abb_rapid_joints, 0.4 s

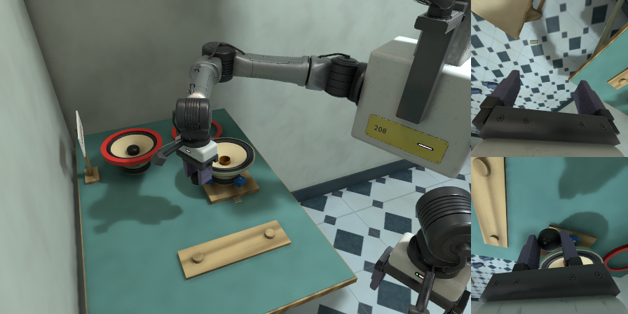R joints 99 54 -96 97 95 -90 39, 545 -327 131, 1 0 -100, 5 -100 0, 38. L joints 99 39 -88 94 97 -97 56, 554 197 182, 0 0 -100, 0 -100 0, 94. Torso joints 163. Camera 966 202 688, -58 -55 -60, -69 72 0
T_ROB_R: MoveAbsJ [99.4,54.4,-96.4,96.7,95.1,-90.4,39.2], vmax, fine, tool0;
T_ROB_R: g_MoveTo 37.7;
T_ROB_L: MoveAbsJ [98.6,39.0,-87.5,94.1,97.3,-97.3,55.7], vmax, fine, tool0;
T_ROB_L: g_MoveTo 94.0;
Set_torso [163.2];

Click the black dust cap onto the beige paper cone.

T_ROB_R: MoveAbsJ [102.7,67.7,-96.2,114.4,96.6,-93.1,43.8], vmax, fine, tool0;
T_ROB_R: g_MoveTo 34.0;
T_ROB_L: MoveAbsJ [98.6,39.0,-87.5,94.1,97.3,-97.4,55.7], vmax, fine, tool0;
